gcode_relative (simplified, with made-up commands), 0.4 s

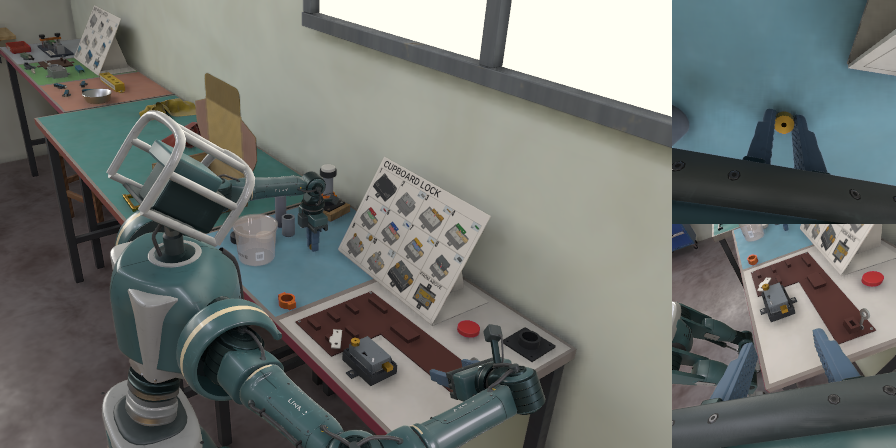R 428 -383 196, 9 86 -50, 100 -10 0, 62. L 577 430 15, 0 0 -100, -5 -100 0, 20. Base. Camera -264 -1075 1024, 46 75 -48, 86 -51 2

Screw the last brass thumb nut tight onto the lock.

T2 G91 G1 X-5.0 Y-18.0 Z27.2 A0.0 B0.0 C2.4 S17.4
